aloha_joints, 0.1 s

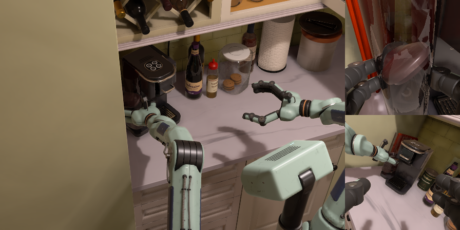R joints 41 2 13 119 61 64 -74, 598 -303 307, 74 63 -23, 67 -67 31, 100, tips 0 -62 177, 15 60 178, -15 60 178. L joints -39 64 -37 76 62 -24 63, 932 55 138, 94 11 -33, 12 -99 0, 62, tips 0 42 176, 15 -43 179, -15 -42 178. Torso joints 505. Camera -493 481 1493, 67 -28 -69, -39 -92 0
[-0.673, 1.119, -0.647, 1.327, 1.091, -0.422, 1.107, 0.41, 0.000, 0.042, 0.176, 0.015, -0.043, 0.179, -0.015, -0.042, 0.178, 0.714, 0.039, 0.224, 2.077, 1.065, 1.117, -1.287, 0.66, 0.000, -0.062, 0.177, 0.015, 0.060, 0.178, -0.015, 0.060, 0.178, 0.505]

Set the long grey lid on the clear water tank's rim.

[-0.665, 1.116, -0.632, 1.341, 1.060, -0.472, 1.153, 0.31, 0.000, 0.012, 0.168, 0.015, -0.019, 0.173, -0.015, -0.019, 0.173, 0.715, 0.037, 0.223, 2.079, 1.065, 1.119, -1.290, 0.66, 0.000, -0.062, 0.177, 0.015, 0.061, 0.178, -0.015, 0.061, 0.178, 0.506]
